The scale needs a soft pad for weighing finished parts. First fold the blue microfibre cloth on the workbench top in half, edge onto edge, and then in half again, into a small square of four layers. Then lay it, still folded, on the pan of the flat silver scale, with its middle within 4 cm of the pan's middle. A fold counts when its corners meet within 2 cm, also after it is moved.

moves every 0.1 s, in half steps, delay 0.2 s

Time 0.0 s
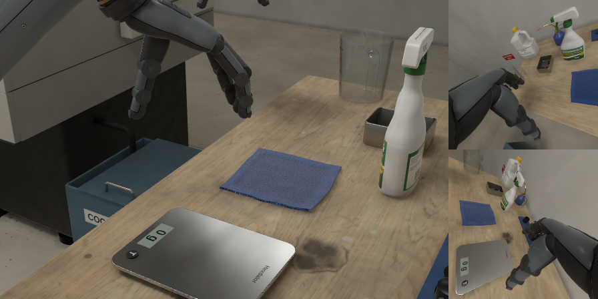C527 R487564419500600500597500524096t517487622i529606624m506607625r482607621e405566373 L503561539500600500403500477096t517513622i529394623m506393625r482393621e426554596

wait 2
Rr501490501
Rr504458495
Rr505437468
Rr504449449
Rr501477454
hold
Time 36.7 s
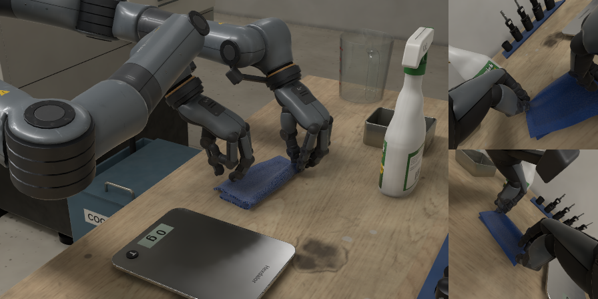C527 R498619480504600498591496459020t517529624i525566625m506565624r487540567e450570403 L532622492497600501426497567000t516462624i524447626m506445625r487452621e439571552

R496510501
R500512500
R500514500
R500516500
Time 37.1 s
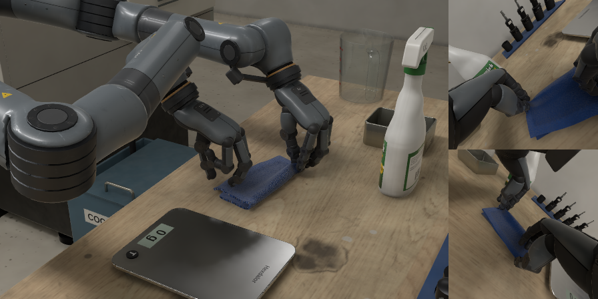C527 R496621481504600498591496459028t517525624i525569625m506569624r487540567e450571404 L532622492497600501426497567000t516462624i524447626m506445625r487452621e439571552

R500516500
hold
Rt500502500i500498500m500498501
R502502499t500505499m500499500r500500499
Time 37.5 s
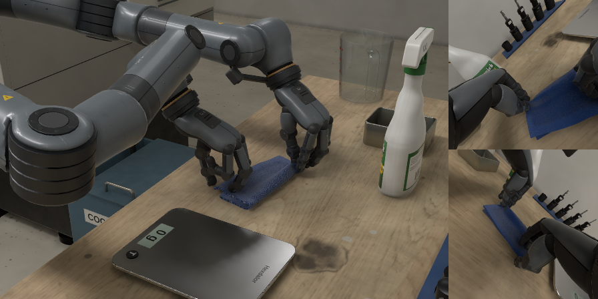C527 R496624481504600498591496459027t517525624i525568625m506569624r487540567e450572404 L532622492497600501426497567000t516462624i524447626m506445625r487452621e439571552

R504504499499500498500t501512497i500495499m500496499r500501498
R503504497t500503500i500496500m500496500r500501500
R503502497t501509498i500495499m500496499r500500499
Rt502519493i499489497m500490496r500500498
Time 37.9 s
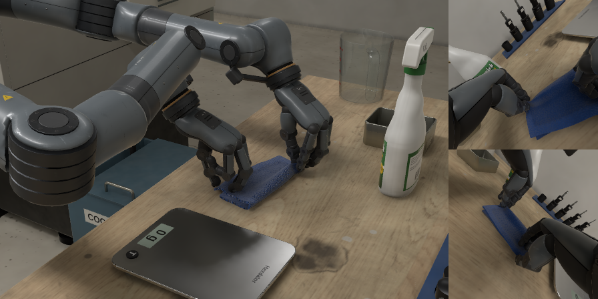C527 R497624480505600498591494459017t517532622i525565624m506566624r487541566e450572404 L532622492497600501426497567000t516462624i524446626m506445625r487452621e439571552

Rt503527488i499486495m500487494r500500497
R500502500t502516493i499491497m500491497r500500497
Rt501508497i500494498m500496499r500500497
Rt500502500i500497500m500498501r500500497
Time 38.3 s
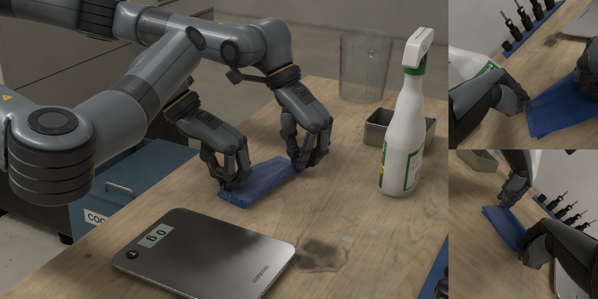C527 R498624480505600498591494459001t518542620i525560623m506559622r487541564e450572404 L532622492497600501426497567000t516462624i524447626m506445625r487452621e439571552

R498502501496500495500t500499501i500498500m500499501r500500497
R498504501494500489500r500500497
R500504500495500491500t500499501
R504502499t500498501i500499500m500501500r500501498
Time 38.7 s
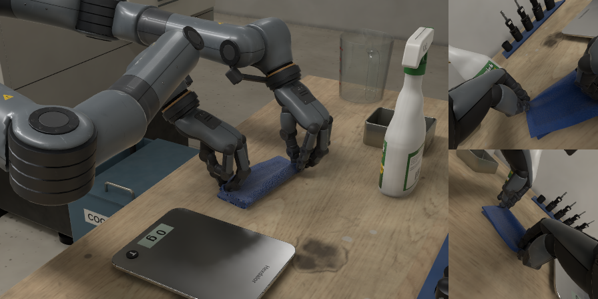C527 R497624480509600496591490459003t518540621i525559624m506559623r487541559e450572404 L532622492497600501426497567000t516462624i524447626m506445625r487452621e439571552

R505500496506500511500t499497501r500501500
R507498496512500524500i500501501m500502501r500501501
R507498496514500531500t499497501r500500503
R507498496513500529500r500499503
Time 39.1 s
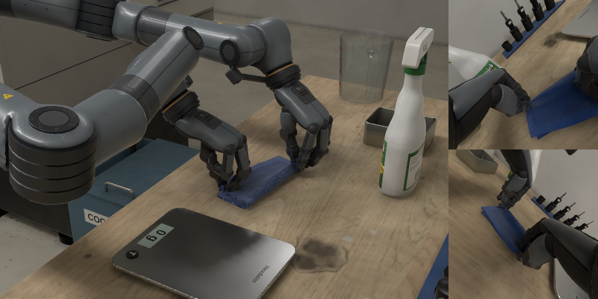C527 R498624480502600499591498459006t517537622i525559624m506559623r487542558e450572404 L532622492497600501426497567000t516462624i524446626m506445625r487452621e439571552

R504500499510500518500r500499503
R502500499504500507500r500499503
hold
R500502500r500500502
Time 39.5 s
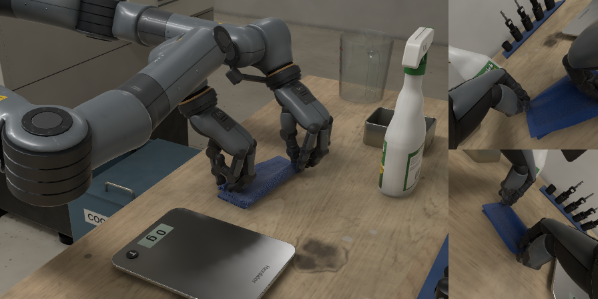C527 R498624480488599506591513460008t517535623i525559624m506560623r487541562e450572403 L532622492497600501426497567000t516462624i524447626m506445625r487452621e439571552

R500500500499500498500t500499500i500501500
R498492501496500493500t500497500i500503500m500503501r500500502
R496486501493500485500r500500502
R492486500491500478500t500491501i501509501m500509501r500500502
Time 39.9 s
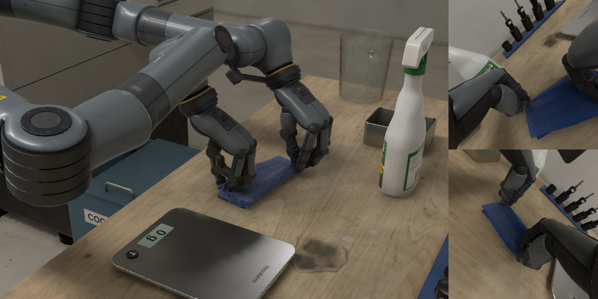C527 R498623480490599505591511460010t517534623i525560624m506560624r487540564e450571403 L532622492497600501426497567000t516462624i524446626m506445625r487452621e439571552

R485490498488500476500t500489500i501511500m500510500
R487496500491500484500i501509500r500500501
R496502499t500495500m500504500
R500506500
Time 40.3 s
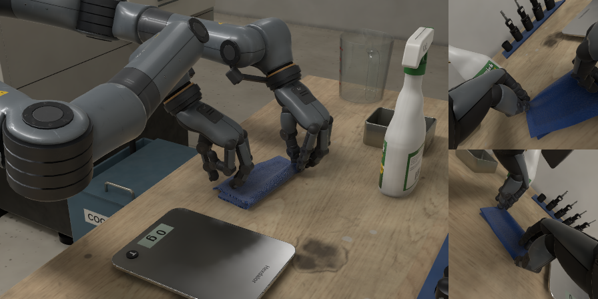C527 R497621479504600498591496459028t517525623i526569625m506570624r487540566e450570403 L532622492497600501426497567000t516462624i524446626m506445625r487452621e439571552

R502510499
R500512500
R498510501
R500508500
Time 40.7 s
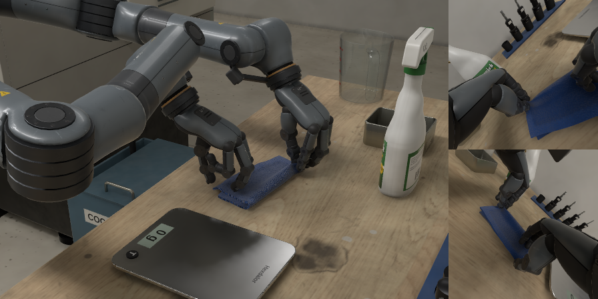C527 R497623479505600498591495459034t517522624i526572624m506572625r487540567e450571403 L532622492497600501426497567000t516462624i524446626m506445625r487452621e439571552

R500508500t500502500i500498500m500498500
R502506499t500504500i500499500
R504502499t501512498i500495499m500495499r500500498
R504502499t500503500i500496500m500497500r500499500
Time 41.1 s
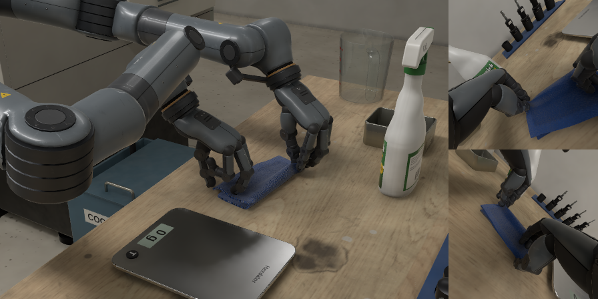C527 R497624479505600498591495459031t517523624i526571624m506571624r487540567e450571403 L532622492497600501426497567000t516462624i524446626m506445625r487452621e439571552

R505502496t501511497i500494499m500494498r500500499
R505500496t502522492i499488497m500489496r500500498
R506500498t504533485i499483494m500484493r500500497
R506500498503500501500t503526488i499486495m500487495r500500497
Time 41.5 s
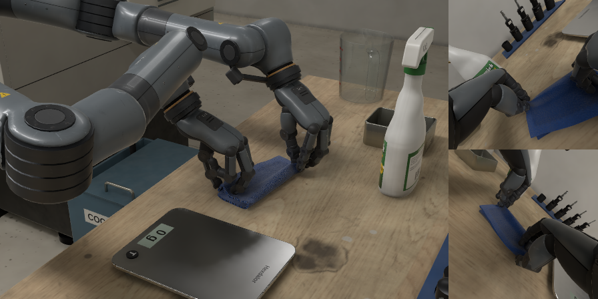C527 R498624479505600497591495459010t518537620i525564623m506563622r487540565e450571403 L532622492497600501426497567000t516462624i524446626m506445625r487452621e439571552

R506500498503500503500i499487496m500488496r500500497
R505500496501500504500t503521490r500500497
R505498496501500504500t503522489i499485495m500487495r500500497
R506498498501500504500t503524488i499484495m500486494r500500497
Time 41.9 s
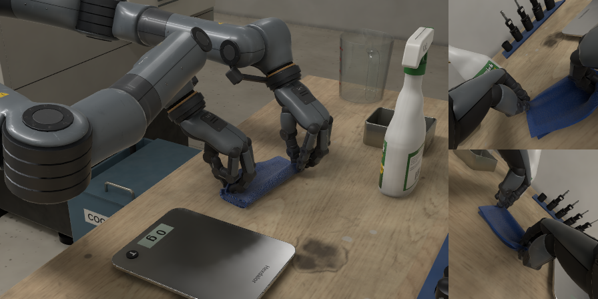C527 R499624478503600499591497459002t518543619i525561623m506560622r487540561e450571402 L532622492497600501426497567000t516462624i524446626m506445625r487452621e439571552

R506500498501500504500
Rt503525487i499483494m500485493r500501498
Ri499483493
Rt503526487m500485493r500501499
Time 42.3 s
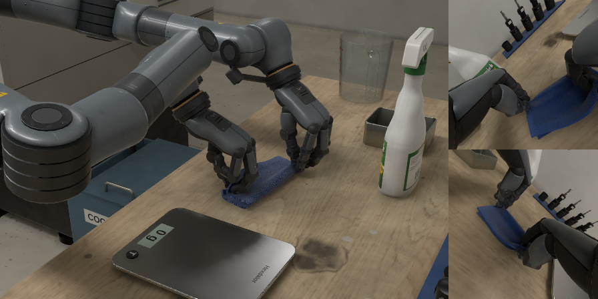C527 R500624478501600499591499459001t518542620i525561624m506559623r487540558e449570402 L532622492497600501426497567000t516462624i524446626m506445625r487452621e439571552

Rr500501499
Rt503523489i499485494m500487494r500501499
Rt502516494i499488497m500490496r500501499
R500500500t501511496i499490497m500492497
R500490500t500509497i499491497m500493497
R500480500t500508498i499492498m500494498
R506470498t500506498i499493498m500495498
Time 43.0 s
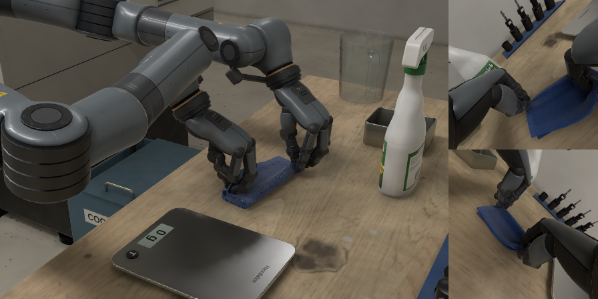C527 R500623478500600499591499459002t518541621i525561624m506559624r486542556e450570402 L532622492497600501426497567000t516462624i524446626m506445625r487452621e439571552

R509464495t500505499i499494498
R507476496t500504499m500495498
hold
Rt500504499i500495499m500496499
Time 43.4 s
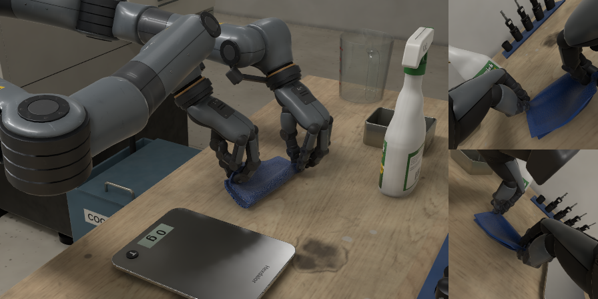C527 R501617477501600499591499459003t518541622i525561625m506559624r486542556e450568402 L532622492497600501426497567000t516462624i524446626m506445625r487452621e439571552

Rt500504499
hold
R498498501
Rt500503499
Rt500502500i500497499m500497499r500500501e497510499
Rm500498499r500500502e494528502
Rt500501500r500499503e492536502
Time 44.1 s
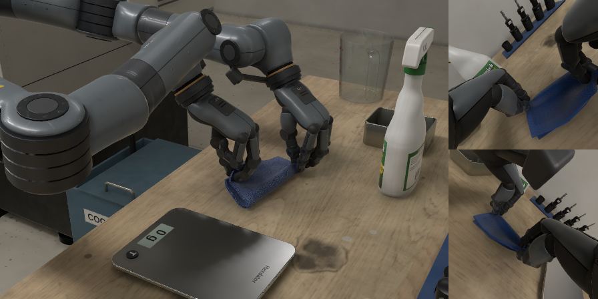C527 R501617477500600499591499459003t518539622i525560625m506558625r486542556e450567402 L532622492497600501426497567000t516462624i524446626m506445625r487452621e439571552

R500498500r500499503
R500492500t499500500r500499503e498512501
R500490500i500498500r500499503e498510501
Ri500499500m500499500r500499503
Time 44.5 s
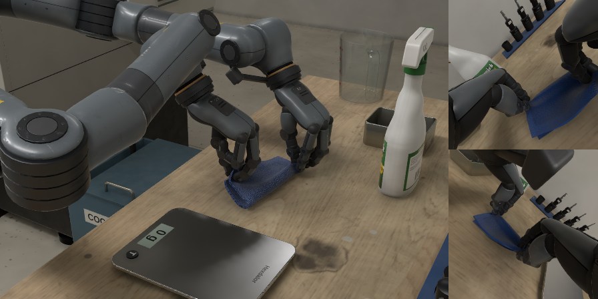C527 R501617477500600500591499459004t518538623i525559625m506558625r487542559e449573402 L532622492497600501426497567000t516462624i524446626m506445625r487452621e439571552

hold
Rr500500502
Ri500498500r500500502
Rt500505499i500497499m500497499r500500501
Rt501509497i500495498m500495498r500500497
